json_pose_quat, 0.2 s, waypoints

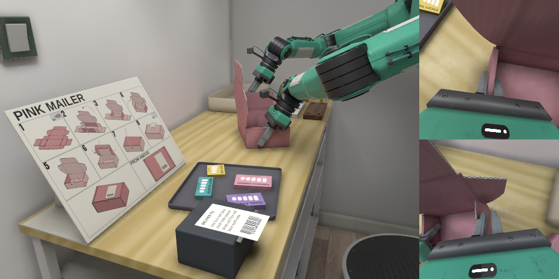R 679 -150 136, 54 16 -82, 28 -96 0, 12. L 614 72 24, 53 14 -83, 27 -96 1, 9. Base. Camera 545 1101 407, 22 -91 -34, -97 -22 -4
{"right": {"position": [0.679, -0.150, 0.136], "rotation": [0.043, -0.946, -0.135, -0.293], "gripper": 0.012}, "left": {"position": [0.614, 0.072, 0.024], "rotation": [0.034, -0.949, -0.131, -0.286], "gripper": 0.009}, "base": [0.000, 0.000, 0.000]}

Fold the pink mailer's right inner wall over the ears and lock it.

{"right": {"position": [0.680, -0.150, 0.136], "gripper": 0.041}, "left": {"position": [0.616, 0.073, 0.020], "rotation": [0.037, -0.945, -0.130, -0.298], "gripper": 0.008}}
